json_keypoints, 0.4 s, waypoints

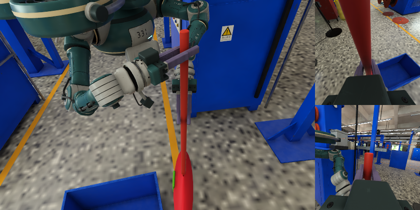R 426 -121 1052, 27 96 8, 96 -27 0, 21. L 429 -149 815, 44 -65 -62, -83 -56 0, 20. Camera 656 -485 1251, -53 53 -66, 75 65 -9
{"right": {"points": [393.4, -236.0, 1042.3, 406.5, -115.4, 1052.3, 445.6, -126.5, 1052.4]}, "left": {"points": [376.7, -71.2, 889.3, 412.4, -160.6, 814.8, 445.8, -138.3, 814.9]}}

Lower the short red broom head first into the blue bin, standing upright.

{"right": {"points": [393.4, -236.1, 1042.5, 416.5, -118.4, 1052.6, 435.7, -123.9, 1052.6]}, "left": {"points": [378.5, -71.4, 888.6, 404.9, -166.6, 814.1, 455.0, -133.2, 813.5]}}
